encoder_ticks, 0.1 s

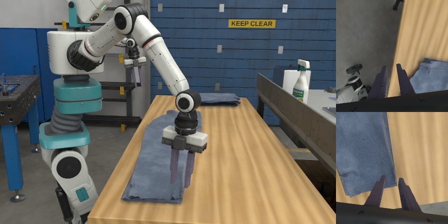R joints -33 125 -40 84 -18 41 -90, 264 -642 59, -5 5 -100, 66 -75 -7, 35. L joints 120 71 -122 110 -86 77 118, 445 362 182, 14 -2 -99, 98 -15 14, 25. Torso joints 391. Base. Camera -117 -1440 517, 37 89 -26, 92 -38 1
1672,3467,1598,2999,1840,2513,1021,35,3418,2856,663,3303,1072,2925,3391,25,391,0,0,2048

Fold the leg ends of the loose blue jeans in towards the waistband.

1691,3490,1570,3016,1870,2513,1079,37,3418,2856,664,3304,1072,2925,3392,25,391,0,0,2048
